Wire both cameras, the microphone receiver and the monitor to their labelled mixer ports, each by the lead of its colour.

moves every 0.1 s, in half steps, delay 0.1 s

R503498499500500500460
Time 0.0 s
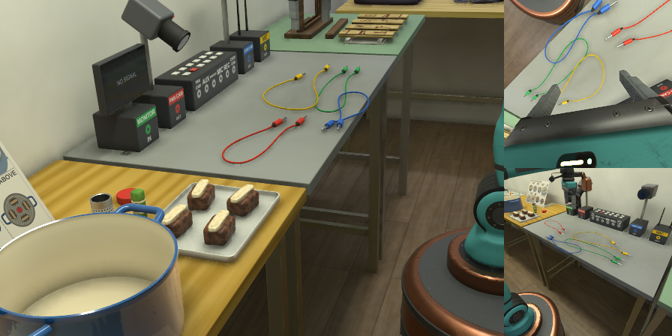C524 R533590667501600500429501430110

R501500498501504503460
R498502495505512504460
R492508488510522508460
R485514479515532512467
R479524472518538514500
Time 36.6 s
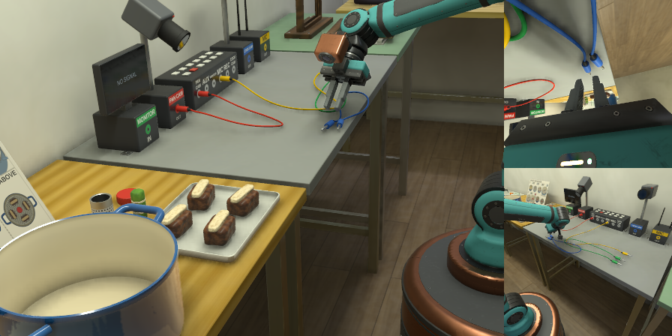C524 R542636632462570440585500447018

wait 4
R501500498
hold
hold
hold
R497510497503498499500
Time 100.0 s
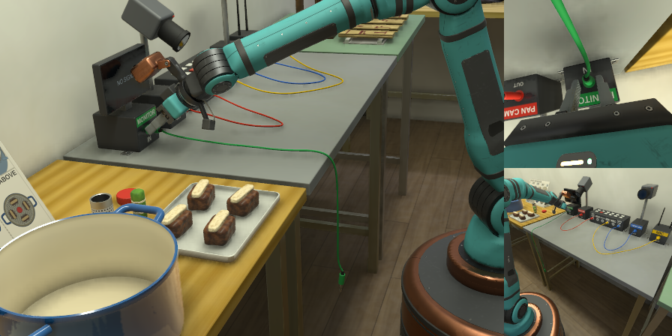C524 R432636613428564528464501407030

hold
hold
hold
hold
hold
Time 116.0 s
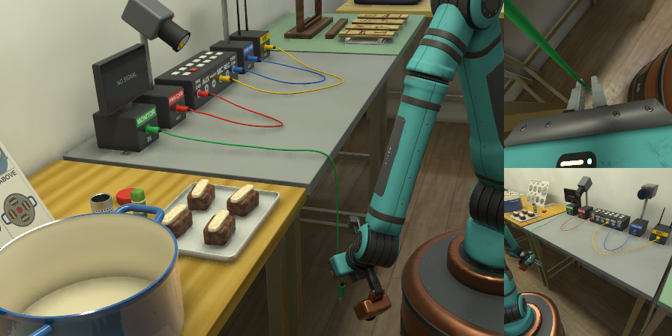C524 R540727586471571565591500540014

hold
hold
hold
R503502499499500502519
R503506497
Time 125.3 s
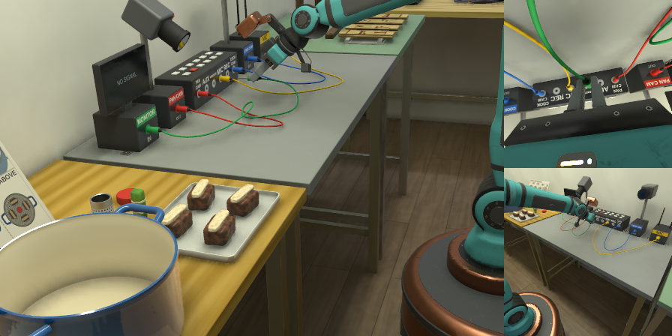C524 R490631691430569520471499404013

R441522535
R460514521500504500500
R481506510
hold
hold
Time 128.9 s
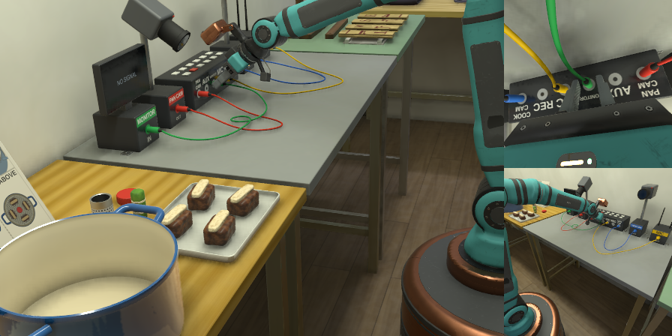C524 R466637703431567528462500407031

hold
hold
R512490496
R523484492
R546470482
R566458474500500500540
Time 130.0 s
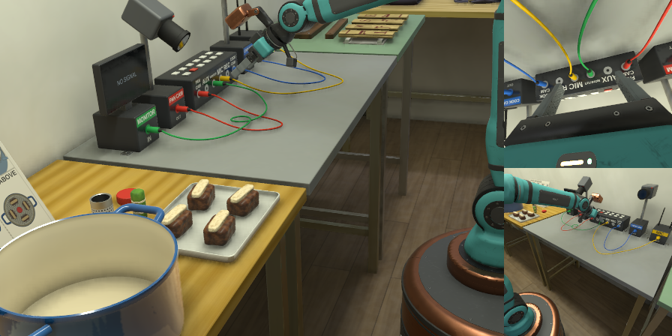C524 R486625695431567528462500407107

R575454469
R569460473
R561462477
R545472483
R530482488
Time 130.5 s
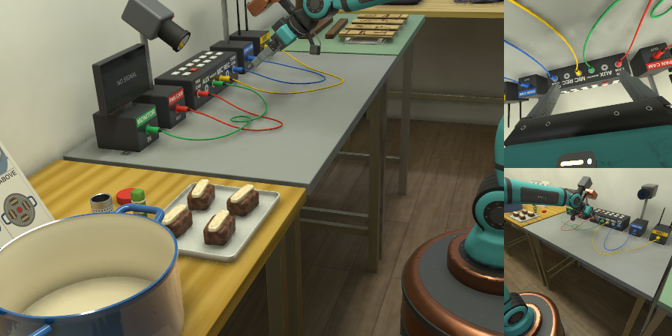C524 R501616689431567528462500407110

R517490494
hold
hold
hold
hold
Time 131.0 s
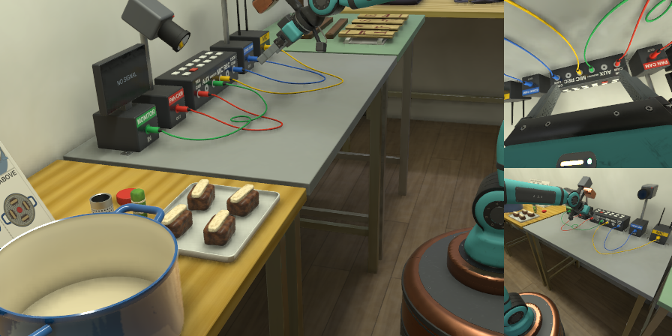C524 R504614688431567528462500407110

hold
hold
hold
hold
hold
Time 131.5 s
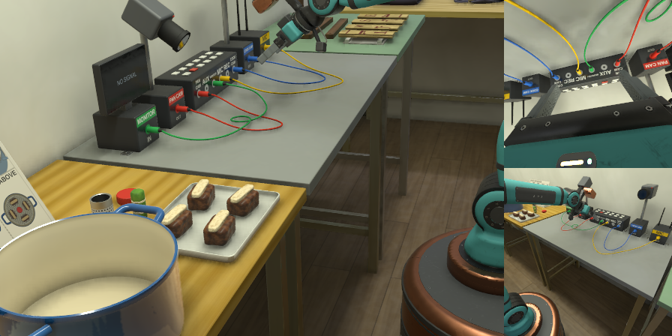C524 R504614688431567528462500407110

done
